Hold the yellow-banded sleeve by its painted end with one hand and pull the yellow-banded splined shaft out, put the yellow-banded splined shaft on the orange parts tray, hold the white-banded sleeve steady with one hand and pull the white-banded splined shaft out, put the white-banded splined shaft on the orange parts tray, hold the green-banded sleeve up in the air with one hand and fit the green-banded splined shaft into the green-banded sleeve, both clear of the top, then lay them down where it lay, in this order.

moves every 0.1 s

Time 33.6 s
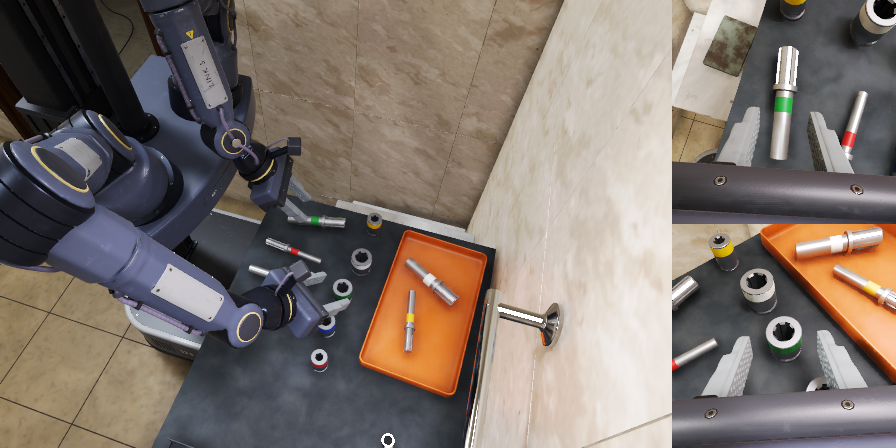C556 R500696345562562549562500422056e428590316 L485698391554584494490500401042e435577420

hold
hold
R500500501 L500500501
R503505504 L501506501
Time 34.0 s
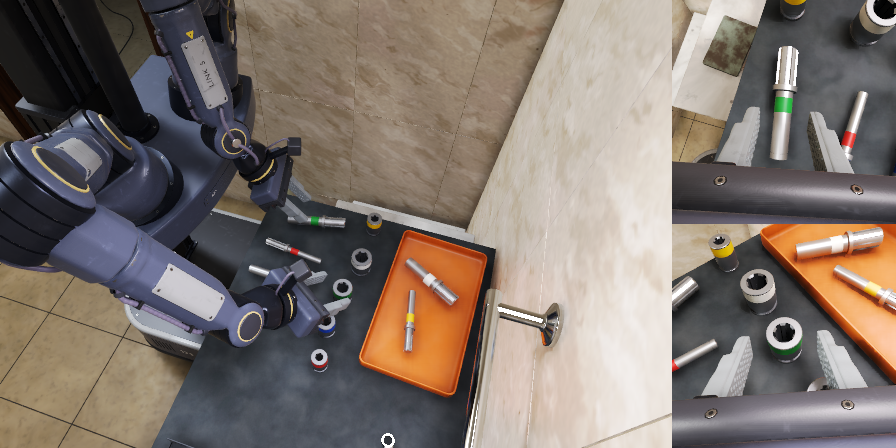C556 R500697346562562549562500422056e428590316 L485699391554584494490500401042e435577420

R507510507501501500500 L503513501
R511515509 L505519500
R512516510 L506521500e489521479
R509512509 L504517500500501500500e489518482
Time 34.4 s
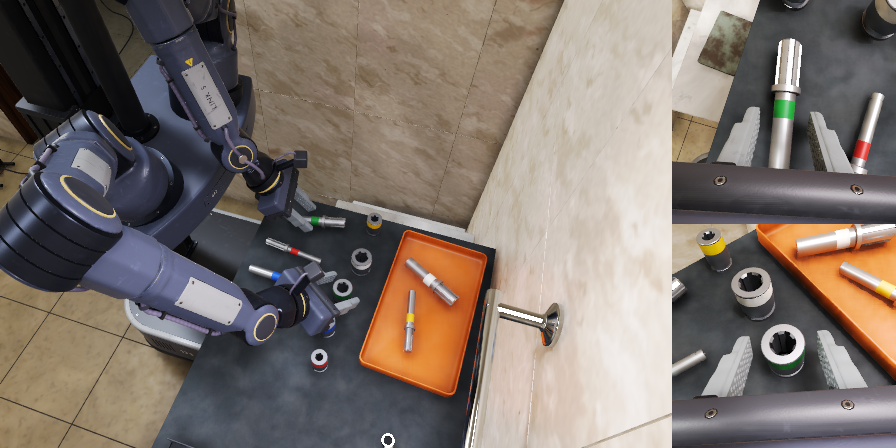C556 R505704350562561549562501421056e433597313 L487708390554584494490500401042e432585412

R505507505 L502509501e494511490
R502503503 L501504501e497505495
Le500502499
hold
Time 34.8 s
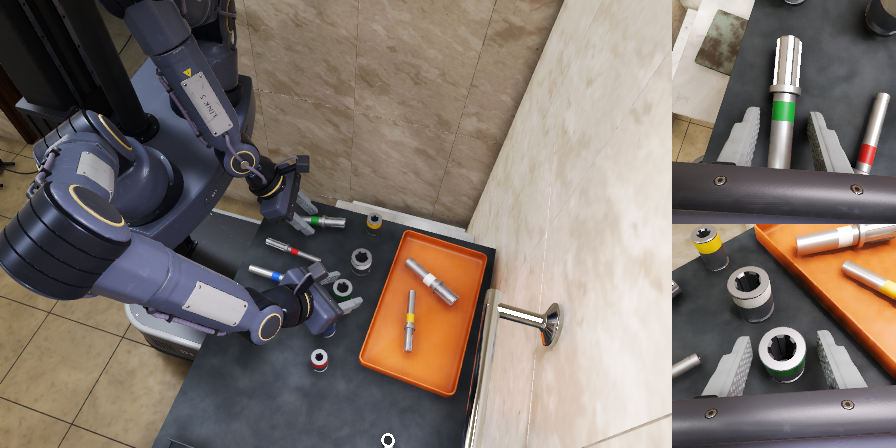C556 R506705350562561549561501421056e435600312 L488709390553584494489500401042e430588409

hold
R499499501500500500460 L499499502500500500460
R499499501500500500460
R500499501500500500460
R500499502500500500460
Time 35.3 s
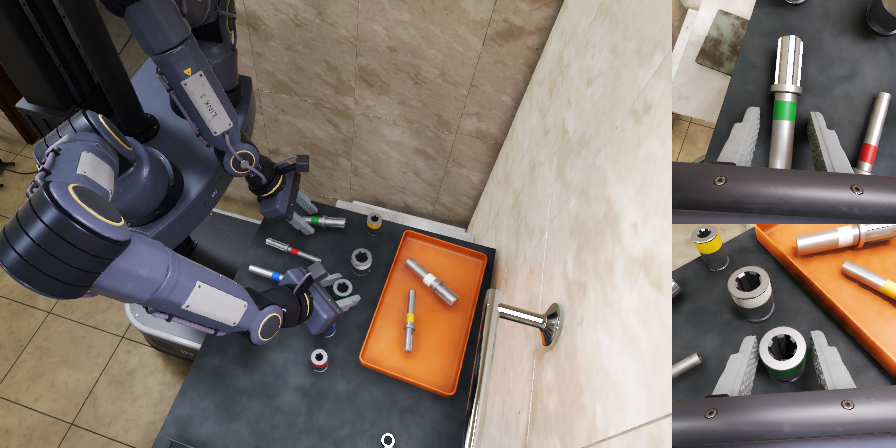C556 R506705350562561549561501421038e435599313 L488709390553584494489500401041e430588410

R499499502500500500462
R499499501
hold
hold
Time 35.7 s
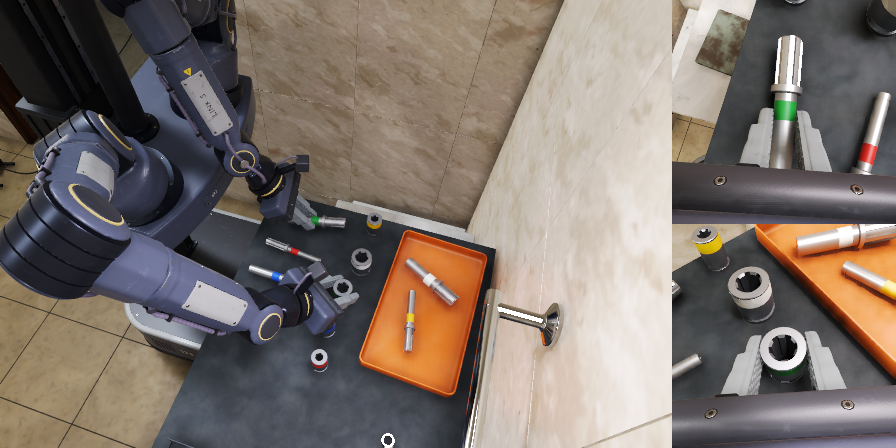C556 R506705350562561549561501421035e435599313 L488709390553584494489500401019e430588410

R500498501 L500499500
R500494501499500499500 L500494499499499501500
R500489502 L501487498497498503500
R500486504500499498500 L502482495494496507500
